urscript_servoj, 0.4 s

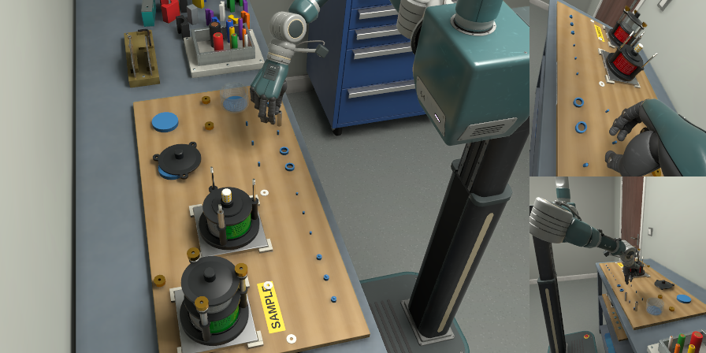R joints 89 98 -116 124 96 -34 -37, 354 -291 107, 1 0 -100, 64 77 1, 22, tips 15 29 124, 24 65 126, 6 65 125, -10 40 66, -22 39 60. Torso joints 796. Base. Camera 627 813 1088, -15 -67 -73, -97 22 0
servoj([1.5620, 1.7163, -2.0325, 2.1692, 1.6830, -0.5980, -0.6371])
rq_move(198)
set_thumb([0.015, 0.029, 0.124])
set_index([0.024, 0.065, 0.126])
set_middle([0.006, 0.065, 0.125])
set_ring([-0.010, 0.040, 0.066])
set_little([-0.022, 0.039, 0.060])
set_torso([0.796])
set_base([0.000, 0.000, 0.0000])

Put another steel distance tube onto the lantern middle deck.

servoj([1.5975, 1.8471, -2.0985, 2.0951, 1.8386, -0.6435, -0.9118])
set_thumb([0.015, 0.028, 0.124])
set_index([0.024, 0.065, 0.125])
set_little([-0.021, 0.039, 0.060])
set_torso([0.797])
set_base([0.000, 0.000, 0.0001])
